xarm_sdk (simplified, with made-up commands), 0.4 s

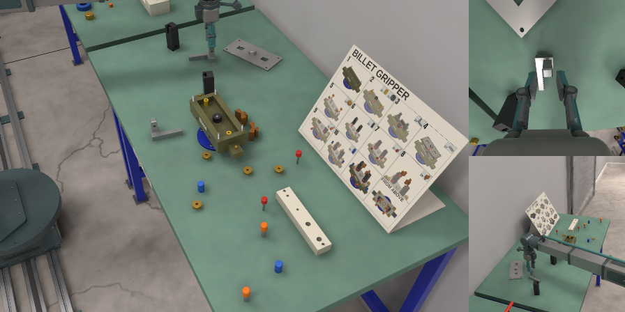R 857 -230 86, 0 0 -100, -25 -97 0, 31. Base. Camera 265 -1537 1027, 32 61 -73, 89 -46 0
arm.set_servo_cartesian([857.3, -229.6, 85.9, -180.0, 0.0, -14.4])
arm.set_gripper_position(277)
base.move(0.0, 0.0, 0.0)

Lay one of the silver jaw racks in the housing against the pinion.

arm.set_servo_cartesian([857.3, -229.7, 66.5, -179.9, -0.1, -14.3])
